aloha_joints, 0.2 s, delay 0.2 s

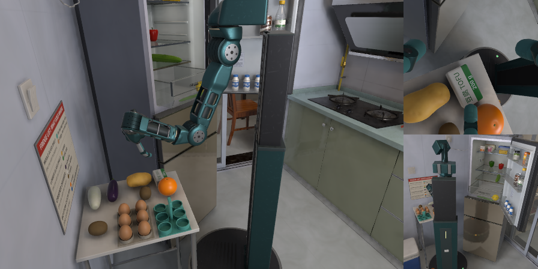R joints -37 18 101 -64 -110 -167, 404 56 1022, -22 -65 -73, -93 36 -4, 106, tips 0 -62 152, 53 31 153, -53 31 153. Torso joints 767. Base. Camera 16 1031 1529, 14 -90 -42, -99 -14 -2
[-0.644, 0.320, 1.766, -1.111, -1.921, -2.914, 0.72, 0.000, -0.062, 0.152, 0.053, 0.031, 0.153, -0.053, 0.031, 0.153, 0.767, 0.000, 0.000, 0.000]

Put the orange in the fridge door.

[-0.848, 0.296, 1.616, -0.996, -1.922, -2.896, 0.72, 0.000, -0.062, 0.152, 0.054, 0.031, 0.153, -0.053, 0.031, 0.153, 0.767, 0.000, 0.000, 0.000]
